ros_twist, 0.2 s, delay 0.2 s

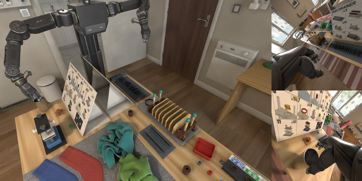R 352 -626 111, 0 0 -100, 96 27 0, 68, tips 13 -1 105, 20 79 106, 5 80 106, -8 34 56, -18 33 50. L 510 203 313, 0 0 -100, -90 44 0, 29, tips 13 -19 104, 20 -60 105, 5 -60 105, -8 -34 55, -18 -33 50. Base. Camera 1300 -580 734, -58 50 -65, 67 75 -2

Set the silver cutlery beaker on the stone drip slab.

right_twist: {linear: {x: 0.001, y: 0.000, z: -0.016}, angular: {x: 0.00, y: 0.00, z: -0.43}}
right_gripper: {position: 0.068}
right_thumb: {thumb_x: 0.000, thumb_y: 0.000, thumb_z: 0.000}
right_index: {index_x: 0.000, index_y: 0.000, index_z: 0.000}
right_middle: {middle_x: 0.000, middle_y: 0.000, middle_z: 0.000}
right_ring: {ring_x: 0.000, ring_y: 0.000, ring_z: 0.000}
right_little: {little_x: 0.000, little_y: 0.000, little_z: 0.000}
left_twist: {linear: {x: 0.000, y: 0.000, z: 0.000}, angular: {x: 0.00, y: 0.00, z: 0.00}}
left_gripper: {position: 0.029}
left_thumb: {thumb_x: 0.000, thumb_y: 0.000, thumb_z: 0.000}
left_index: {index_x: 0.000, index_y: 0.000, index_z: 0.000}
left_middle: {middle_x: 0.000, middle_y: 0.000, middle_z: 0.000}
left_ring: {ring_x: 0.000, ring_y: 0.000, ring_z: 0.000}
left_little: {little_x: 0.000, little_y: 0.000, little_z: 0.000}
cmd_vel: {linear: {x: 0.000, y: 0.000}, angular: {z: 0.00}}
